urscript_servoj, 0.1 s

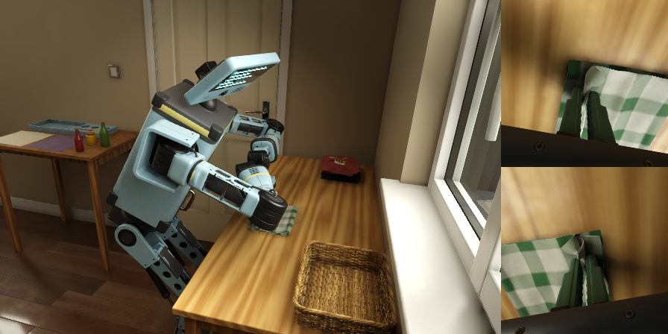R joints 98 15 -98 129 56 -98 31, 313 -25 793, 20 -3 -98, -97 13 -20, 7. L joints 102 38 -101 138 54 -86 4, 339 122 793, 19 -3 -98, 97 -15 19, 9. Torso joints 387. Base. Camera 427 -1261 1508, -10 92 -37, 99 12 3
servoj([1.7086, 0.2672, -1.7145, 2.2458, 0.9822, -1.7112, 0.5408]) # right
rq_move(239) # right
servoj([1.7720, 0.6611, -1.7593, 2.4001, 0.9454, -1.5090, 0.0689]) # left
rq_move(235) # left
set_torso([0.387])
set_base([0.000, 0.000, 0.0000])

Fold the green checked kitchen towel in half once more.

servoj([1.7025, 0.2771, -1.6961, 2.2359, 1.0178, -1.6965, 0.5195]) # right
rq_move(214) # right
servoj([1.7767, 0.6611, -1.7457, 2.3853, 1.0000, -1.5038, 0.0492]) # left
rq_move(213) # left
